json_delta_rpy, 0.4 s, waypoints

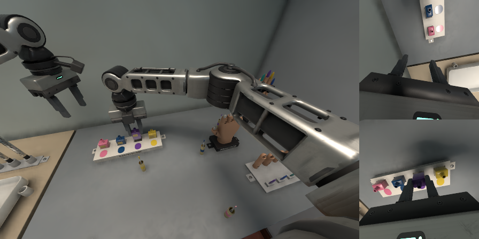R 484 54 65, 0 0 -100, -1 -100 0, 30. L 540 229 172, 0 0 -100, -90 44 0, 56. Base. Head -16 41. Camera 121 -23 407, 73 -21 -65, -27 -96 0

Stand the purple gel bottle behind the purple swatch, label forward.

{"right": {"position": {"x": -0.7, "y": 0.6, "z": -8.7}, "grip": 0.00}, "left": {"rotation": {"roll": 0.1, "pitch": 0.0, "yaw": -0.9}}, "base": {"forward": -0.5, "left": 0.0, "turn_left": 0.0}, "head": {"pan": 0.1, "tilt": 0.0}}
